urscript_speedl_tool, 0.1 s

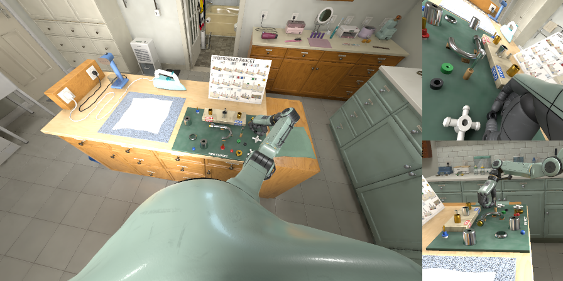R 296 750 569, 0 100 0, -70 0 72, 6, tips 22 37 129, 24 73 131, 8 53 89, -14 48 79. Camera 762, 0 83 56, 100 0 0

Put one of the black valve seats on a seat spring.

speedl(in_tool([0.000, 0.000, 0.000, 0.00, 0.00, 0.00]), a=5)
rq_move(245)
set_thumb([0.000, 0.000, 0.000])
set_index([0.000, 0.000, 0.000])
set_middle([0.000, 0.000, -0.010])
set_ring([0.000, -0.010, -0.010])
